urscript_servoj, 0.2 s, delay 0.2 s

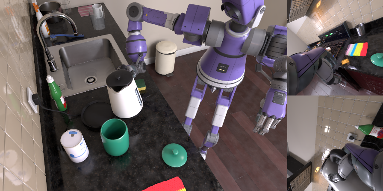R joints 69 101 -110 120 -89 -83 -105, 353 -414 227, 73 56 39, 54 -82 17, 12, tips 15 13 124, 19 38 69, 6 40 66, -12 38 60. L joints 135 58 -97 132 -112 79 -102, 449 151 274, 14 -3 -99, -99 0 -14, 42, tips 15 -19 124, 23 -76 125, 7 -75 126, -10 -40 66. Torso joints 490. Camera 986 -66 888, -62 -25 -74, -38 92 0
servoj([1.2092, 1.7583, -1.9263, 2.0896, -1.5466, -1.4539, -1.8328]) # right
rq_move(224) # right
set_thumb([0.015, 0.013, 0.124]) # right
set_index([0.019, 0.038, 0.069]) # right
set_middle([0.006, 0.040, 0.066]) # right
set_ring([-0.012, 0.038, 0.060]) # right
servoj([2.3522, 1.0084, -1.6893, 2.3102, -1.9544, 1.3839, -1.7845]) # left
rq_move(144) # left
set_thumb([0.015, -0.019, 0.124]) # left
set_index([0.023, -0.076, 0.125]) # left
set_middle([0.007, -0.075, 0.126]) # left
set_ring([-0.010, -0.040, 0.066]) # left
set_torso([0.490])

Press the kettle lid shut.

servoj([1.2179, 1.7414, -1.8562, 1.8519, -1.5169, -1.3962, -1.6236]) # right
rq_move(221) # right
set_thumb([0.015, 0.012, 0.124]) # right
set_index([0.022, 0.040, 0.064]) # right
set_middle([0.004, 0.041, 0.063]) # right
set_ring([-0.008, 0.039, 0.058]) # right
servoj([2.3367, 1.1494, -1.6902, 2.2814, -1.9615, 1.3418, -1.9513]) # left
rq_move(145) # left
set_index([0.023, -0.075, 0.126]) # left
